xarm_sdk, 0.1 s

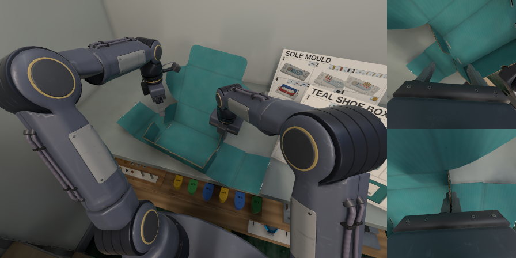R 484 84 69, 11 -1 -99, -12 -99 -1, 3. L 460 353 155, 1 0 -100, -72 -70 0, 80. Base. Head 23 50. Camera 44 31 630, 59 25 -77, 39 -92 0
right.set_servo_cartesian([483.7, 84.2, 69.1, -179.6, -6.6, -6.7])
right.set_gripper_position(20)
left.set_servo_cartesian([460.3, 353.2, 155.0, -179.8, -0.5, -45.7])
left.set_gripper_position(620)
base.move(0.0, 0.0, 0.0)
head.move(22.7, 50.5)

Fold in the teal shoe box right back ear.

right.set_servo_cartesian([473.0, 86.2, 65.2, -179.9, -16.3, -6.6])
right.set_gripper_position(2)
left.set_servo_cartesian([450.0, 354.6, 153.4, -180.0, -0.2, -62.2])
base.move(0.0, -0.1, 0.0)
head.move(22.7, 50.4)
